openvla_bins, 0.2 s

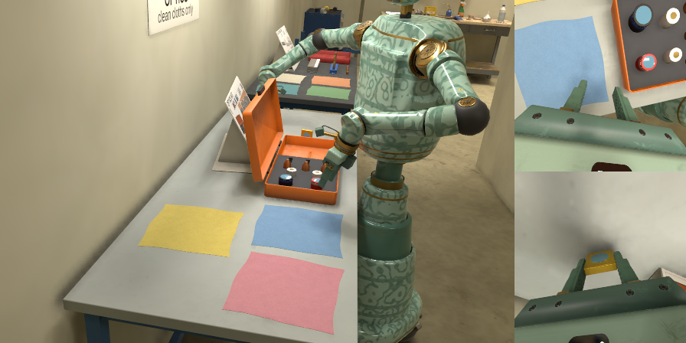R 34 -243 2276, -6 92 40, 55 36 -75, 50. L 210 25 1465, -33 77 55, 56 -31 77, 48. Base. Camera 726, 5 -91 -40

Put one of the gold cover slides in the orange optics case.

128 120 125 128 128 128 92 128 128 128 128 128 128 111 128 128 128
